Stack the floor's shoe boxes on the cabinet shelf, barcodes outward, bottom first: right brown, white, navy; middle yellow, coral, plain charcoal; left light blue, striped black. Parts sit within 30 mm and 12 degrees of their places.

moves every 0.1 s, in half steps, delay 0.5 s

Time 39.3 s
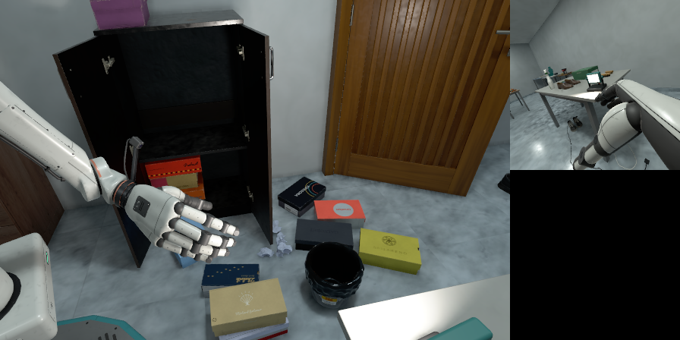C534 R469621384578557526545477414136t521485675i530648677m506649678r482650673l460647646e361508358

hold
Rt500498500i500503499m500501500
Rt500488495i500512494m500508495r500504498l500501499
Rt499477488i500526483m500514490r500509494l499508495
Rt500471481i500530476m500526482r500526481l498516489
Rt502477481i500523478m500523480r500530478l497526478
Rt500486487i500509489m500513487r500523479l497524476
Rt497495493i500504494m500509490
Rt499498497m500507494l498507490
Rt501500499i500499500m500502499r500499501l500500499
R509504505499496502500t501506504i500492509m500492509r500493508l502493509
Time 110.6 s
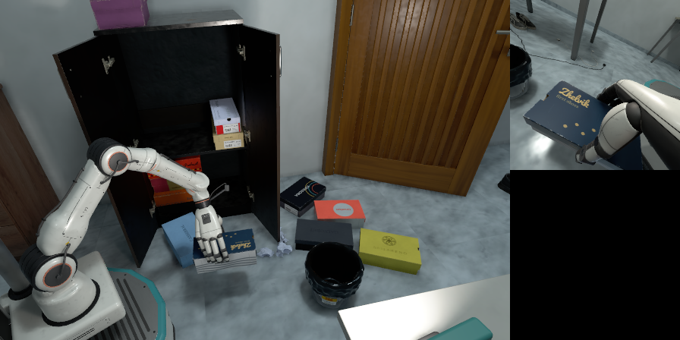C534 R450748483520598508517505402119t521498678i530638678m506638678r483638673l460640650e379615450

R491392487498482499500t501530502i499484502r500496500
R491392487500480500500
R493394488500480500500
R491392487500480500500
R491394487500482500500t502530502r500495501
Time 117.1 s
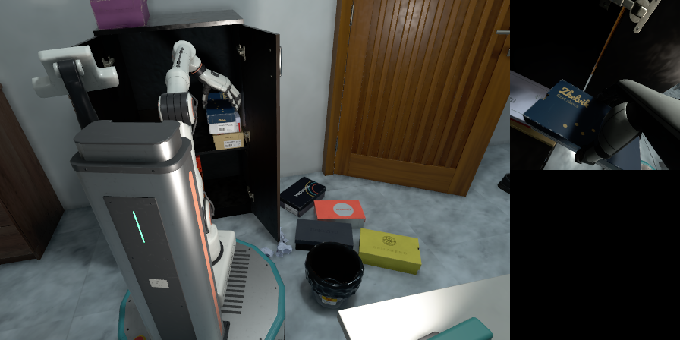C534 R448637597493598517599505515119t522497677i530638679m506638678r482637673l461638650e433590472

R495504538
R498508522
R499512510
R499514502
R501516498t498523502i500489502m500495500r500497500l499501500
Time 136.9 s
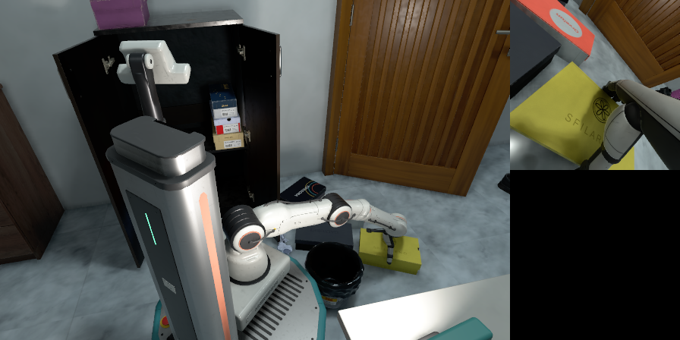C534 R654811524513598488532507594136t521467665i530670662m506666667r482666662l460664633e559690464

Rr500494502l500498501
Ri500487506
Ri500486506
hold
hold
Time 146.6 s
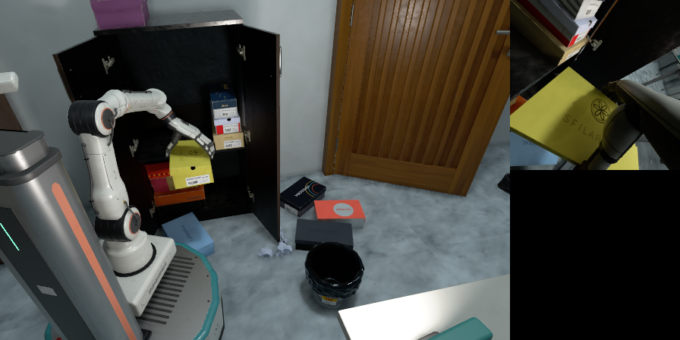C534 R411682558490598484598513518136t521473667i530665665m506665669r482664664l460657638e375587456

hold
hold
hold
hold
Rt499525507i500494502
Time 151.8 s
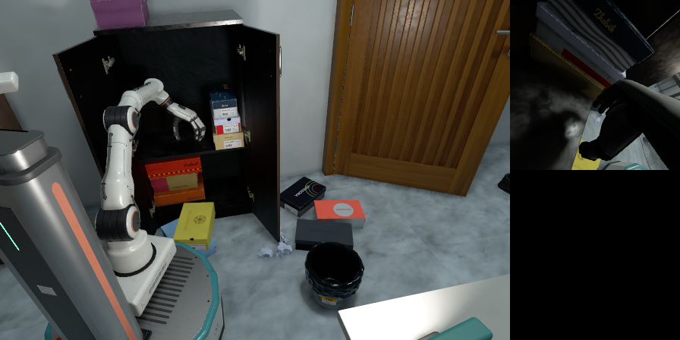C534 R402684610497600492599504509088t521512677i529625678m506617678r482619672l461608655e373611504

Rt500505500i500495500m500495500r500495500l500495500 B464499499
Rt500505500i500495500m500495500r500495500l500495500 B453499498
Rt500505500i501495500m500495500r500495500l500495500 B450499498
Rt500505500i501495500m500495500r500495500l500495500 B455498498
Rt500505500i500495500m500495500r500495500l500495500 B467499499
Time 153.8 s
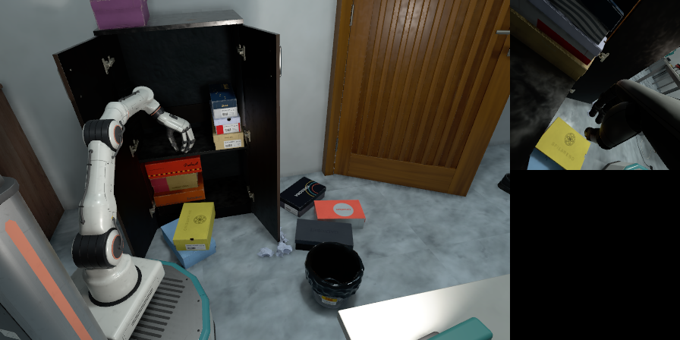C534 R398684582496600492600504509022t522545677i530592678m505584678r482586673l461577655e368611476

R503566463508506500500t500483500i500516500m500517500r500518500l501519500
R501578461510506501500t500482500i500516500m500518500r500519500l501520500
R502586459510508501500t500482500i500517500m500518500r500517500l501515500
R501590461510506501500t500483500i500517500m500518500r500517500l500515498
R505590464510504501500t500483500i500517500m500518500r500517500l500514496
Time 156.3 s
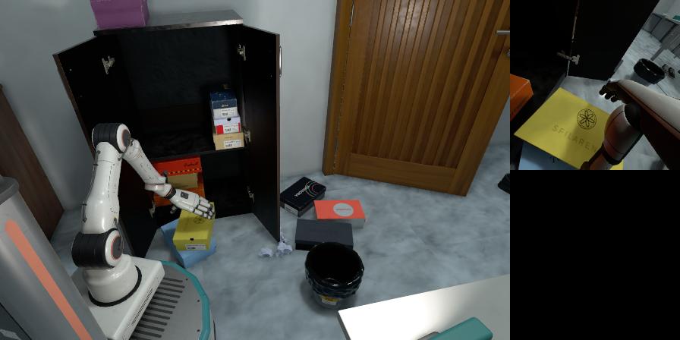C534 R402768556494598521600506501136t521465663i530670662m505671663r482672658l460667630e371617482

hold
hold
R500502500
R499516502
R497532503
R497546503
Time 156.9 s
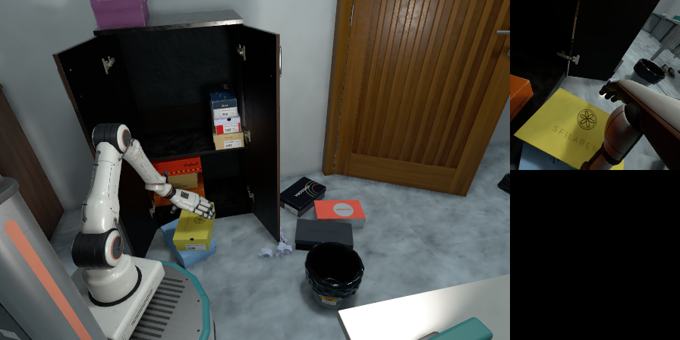C534 R402768557494598521600506501136t521465663i530670662m505671663r482672658l460667630e371617482

R498554506
R499550504502502501500
R497540503
R498530501
R500528500
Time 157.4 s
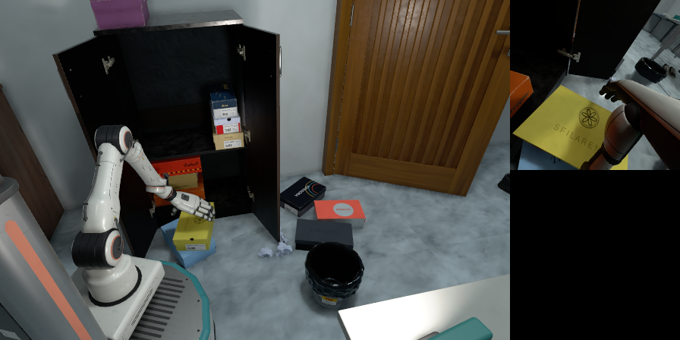C534 R402773557494598520600506501136t521465663i530670662m505671663r482672658l460667630e371620484

R502524501
R501522498
R500510500
R500502500
hold
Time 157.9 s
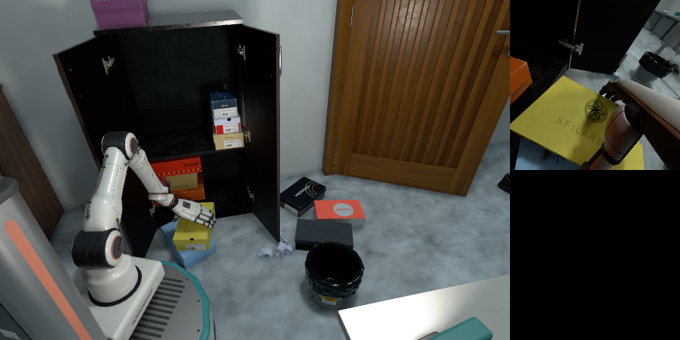C534 R401785559494598521600506500136t521465663i530670662m505671663r482672658l460667630e371629491

Rt500503502i500496503m501496503r500496503l500501499
Rt500505504i500494505m501494505r500494505l500499501
Rt500505503i500494505m500494504r500494504
Rt500498498i500499500m500494504r500494504
Rt500497498m500495504r500494504l500499501
Rt500503501i500493504m500499500r500497502l500497504
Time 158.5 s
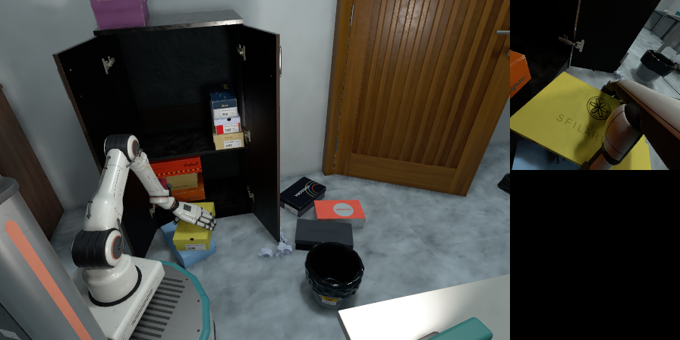C534 R402789559494598521600506500136t521465663i530670662m505671663r482672658l460667630e371633493

Rt500516507i499488506m500498499l500492508
Rt501526510i499483507m500495500r500497501l500491508
Rt501528510i499482506m500493501r500497501l501500500
Rt501530509i500482507m500492502l501499501
Rt500529509
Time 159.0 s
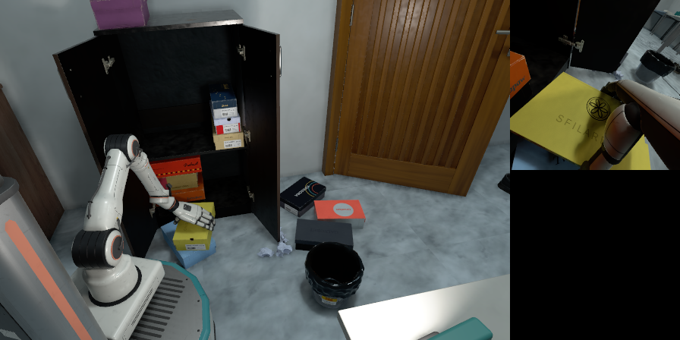C534 R402789559494598521600506500136t521464663i530668665m506664670r482664664l460666631e371633493

Rr500497501
hold
hold
R498500499
R498496499
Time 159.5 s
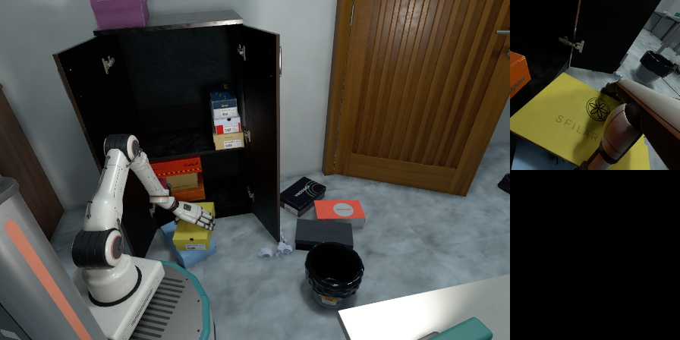C534 R402788559495598521600506500136t522469666i530663667m506662669r482662665l460664633e371633493

R498488499
R500482500
R500478500m500491502l499497502
R500476500
R500478500
R502482499t499527508i500484506l500502499
R502486501l500503498
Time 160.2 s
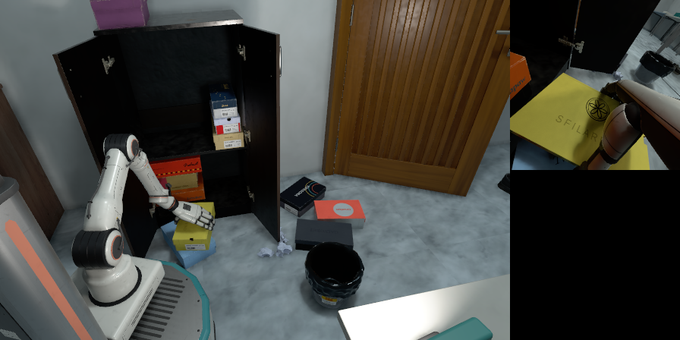C534 R402787558495598521600505500136t522470666i530663667m506662669r482662665l460663634e371632492

hold
Rt499527508m501490503l500498501
hold
hold
Ri499484506m501489502r501495502l500503498
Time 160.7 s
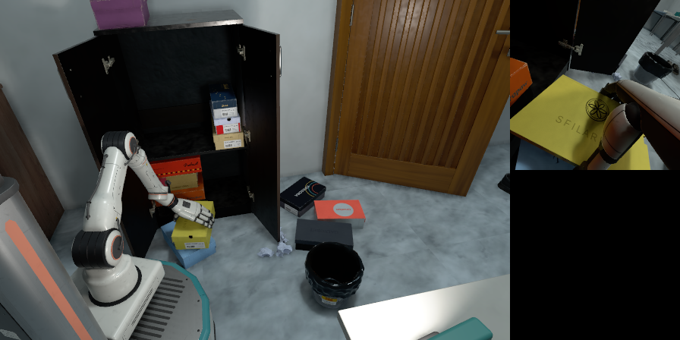C534 R402783558494598521600506500136t522470666i530663668m505663669r482663665l460662634e371628490

hold
R499494498
Ri499485505l500498502
hold
R500496500
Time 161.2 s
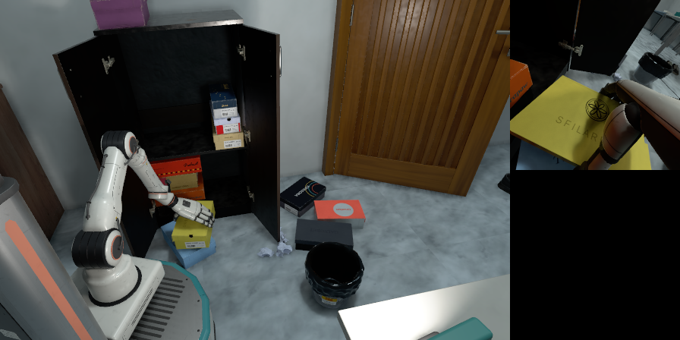C534 R402783559494598521600506500136t521471666i530663668m505663670r482663665l460662634e371628490

Rl500498502
R500492500
R500476500
R501454498i499486505l500497502
R501434498
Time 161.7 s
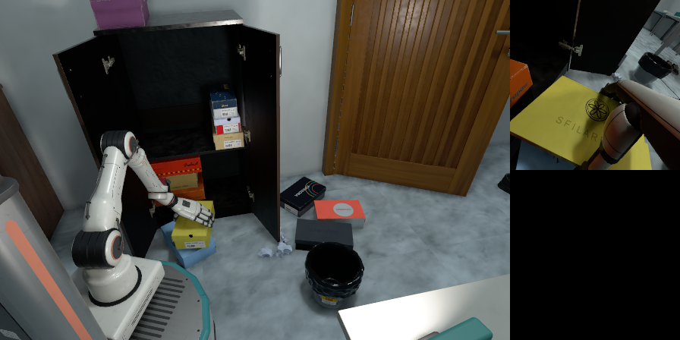C534 R401782558494598521600506500136t521471666i530663668m506663670r482663665l460664633e371628490

R501422498
R502414499500498500500t500528508l500501499
R504412495
R505406489500494500500l500502499
R507404483498490499500
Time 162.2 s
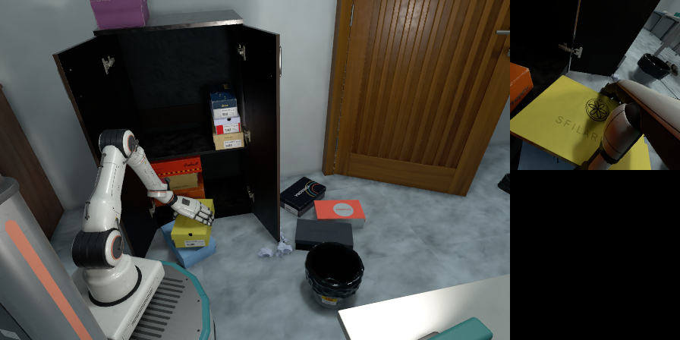C534 R401778558494598521600506500136t521471666i530663668m506663670r482663665l460662635e371625488

R509398484498488499500
R508398486500488500500i499487505l500499501
R508396488500490500500
R507396490500492500500l500498502
R508396494500492500500
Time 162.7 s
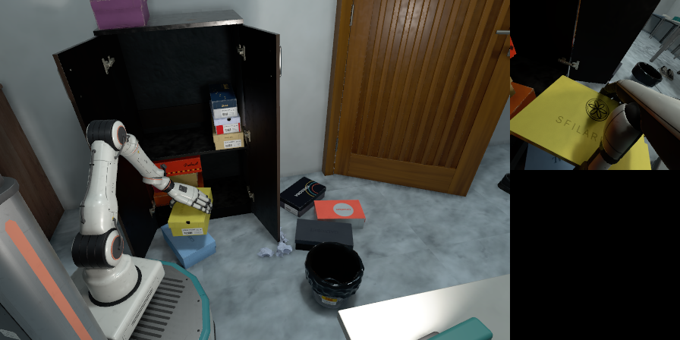C534 R402756557494597521600506502136t521471666i530663668m506663669r482663665l460664633e371610475

R507394496500494500500l500497502
R506394500498496499500
R504394501
R503400505500502500500r501494502l500501499
R503408509500504500500
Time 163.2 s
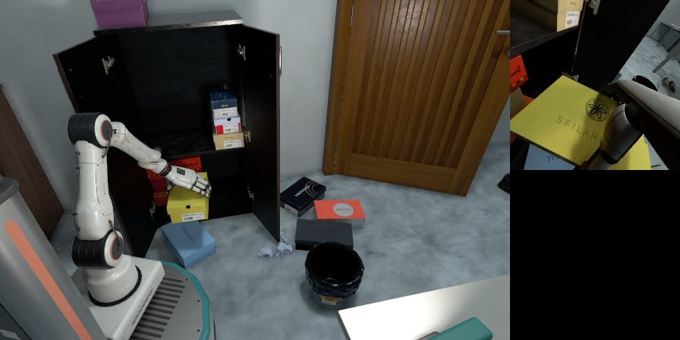C534 R404728553492598520599506512136t521471666i530663668m506663669r482663665l460663634e371595454

R503420511500506500500i499487505l500502499
R502434513500506500500
R500450513501506498500
R500466513501504498500i499488504r500495502l500499501
R500480508502502501500
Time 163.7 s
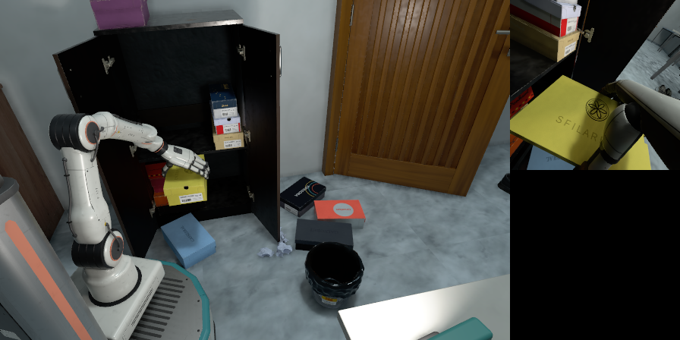C534 R405701553491598520599506514136t521471666i530663668m506663669r482663665l460662634e371589439

R501488504502502501500t499528508l500498502
hold
R501496498i499488505r501494502l500497502
hold
hold
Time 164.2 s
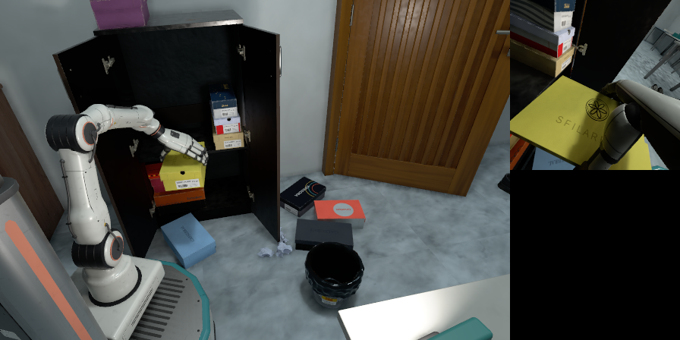C534 R405685556493598520599506509136t521471666i530663668m506663669r482663665l460664633e370589437

Rt499528509l500502499
R502488507501498498500
R506478523499496496500
R504476543499496496500
R500486565
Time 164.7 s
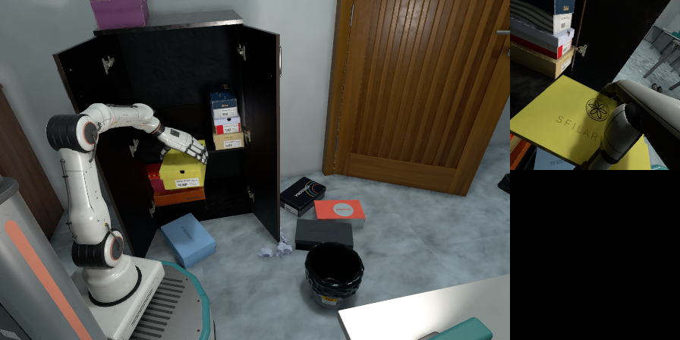C534 R405684557492598520599506508136t521471666i530664668m505663669r482663665l460662635e370589438

R495496580
R494500584
R494498584502500499500t501529508i499489504l500499501
R493498586
R493498586
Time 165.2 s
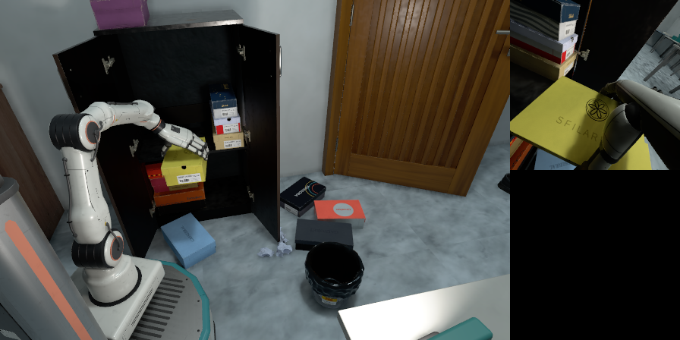C534 R406681562494598520599504510136t520471666i530664668m505663669r482663665l460664633e370590442

R495498586m502488502r500494502l500497502
R494498582
R494498577
R495498567t498528508l500502499
R499498554
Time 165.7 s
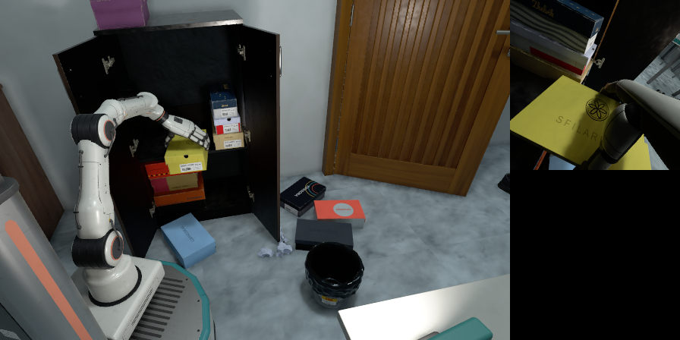C534 R404682585494598519599504510136t521472666i530664668m505663669r482663665l460664633e371600463

R500502535
R501506519
R500510508i499489504l500499501
R501512502
R501512498t500514505i500495502m501494501r500497501
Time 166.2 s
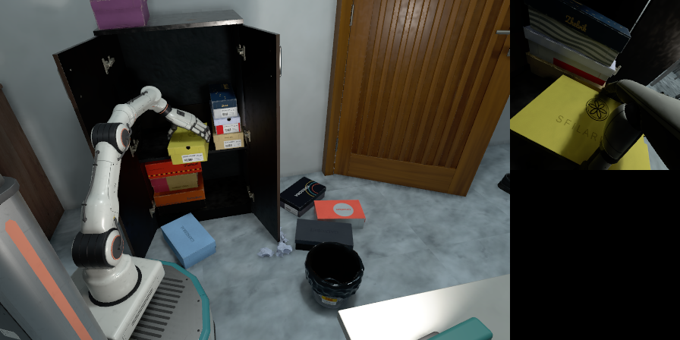C534 R402684607494598518599504510136t521472666i530664667m506663669r482663665l460663634e370618483

R501504498t500499500i500500501m500501500r500501500l500500499
Rt500499499i500501499m500501499r500501499l500502498
Rt499499499i500501499m500502499r500502498l500502498
Rt498499499i500501498m500502498r500503498l499505495
Rt496498499i500502498m500503497r500503498l499505495
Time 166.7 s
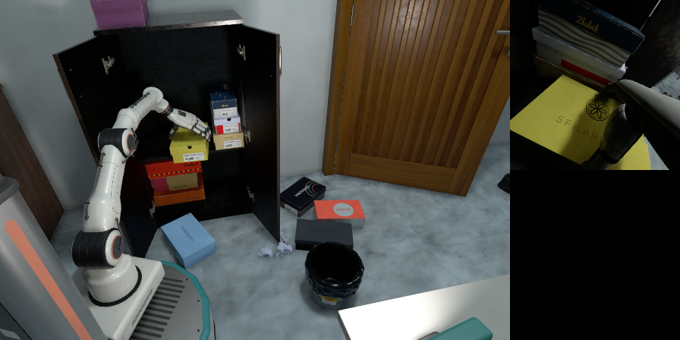C534 R402687612494598519599504510136t520472666i530664667m506663669r482663665l460664633e370624488

Rt499495498i500504496m500505495r500506495
Rt503494498
Ri500501499r500503497l499503497
hold
hold
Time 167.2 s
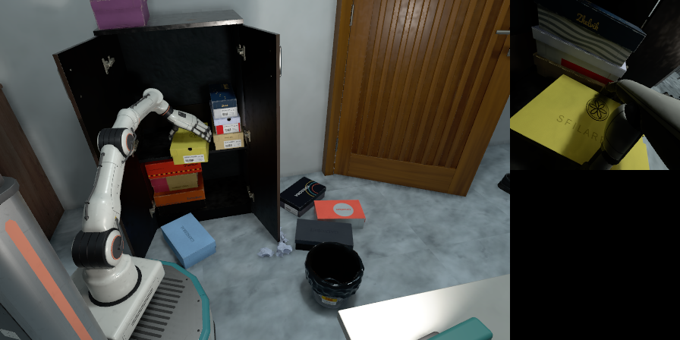C534 R402688613494598520599503510136t520470665i530667666m506666668r482666663l461663634e370624487

hold
R500494485
R500492473
R501490463
R503494455
R505494443
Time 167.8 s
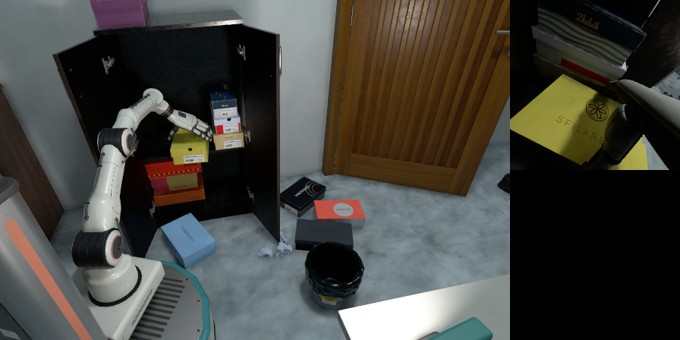C534 R402688612495598520599503510136t521463663i530670662m506671663r482671658l461664633e370624487

R505496426
R506496410
R509496400
R509496400
R507500408t500503501i500497502m500497502r500497502l499495504
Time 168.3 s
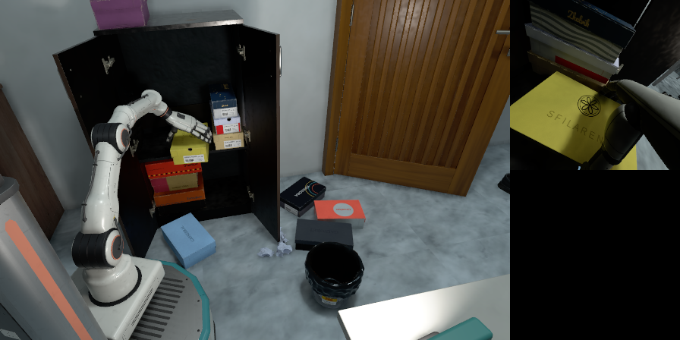C534 R402687605495598520599503511136t521463663i530669663m506671663r482671658l461664633e370615480

R505516433498506501500t500508505i500492507m500492507r500492507l499490508
R508532461497512503500t500513508i500498502m500488509r500488509l499487510
R507538483497512503500i500503498m500488509r500488509l500489507
R505532497499510504500t500505503i500505496m500488508r500487508l500489506
R504518501m500488505r500488505
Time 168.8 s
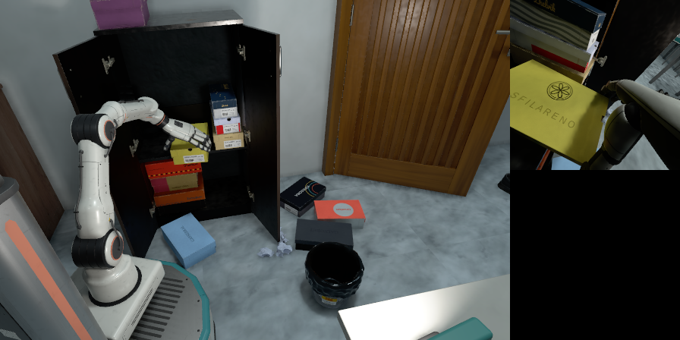C534 R404686581495598521599503511136t521463663i530669663m506671663r482671658l461664633e370598459

Rt500504502m499487502r500487503
Rt500510505m499488501r500489501
Rt500511505m500493501
Rt500511503m500494500r500492500l500508496
Rt501511502m500495500r500496500l500509495
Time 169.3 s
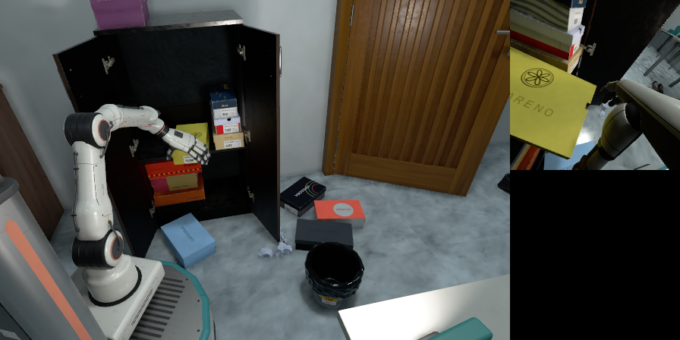C534 R406694572494598521600506503136t521476671i530669664m506655675r482655670l461644647e371596455

Rt500509501m500495500r500496500
Rt500501500i500497501m500499500r500511500l500499500
Rt500506501i500493504m500498500r500510500l499498501
Rt500500499i500497502m500498500r500497499l499497502
Rt500502499i500494505r500489500l499496502
